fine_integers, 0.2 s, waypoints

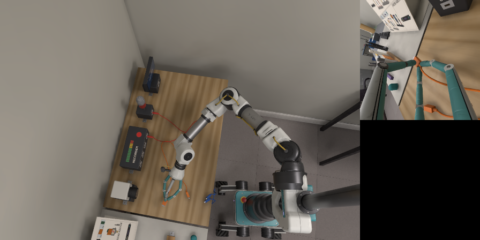R 586 -21 67, 33 74 -58, -24 -53 -81, 10, tips 0 -18 199, 7 3 200, -8 3 200. Camera 454 58 1619, 5 -32 -95, -100 -4 -4
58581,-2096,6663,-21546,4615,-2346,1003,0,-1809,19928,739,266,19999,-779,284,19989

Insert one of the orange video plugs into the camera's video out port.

59485,-2161,6618,-21213,6225,-3154,0,0,-1756,19963,-40,223,19782,-2,137,19729
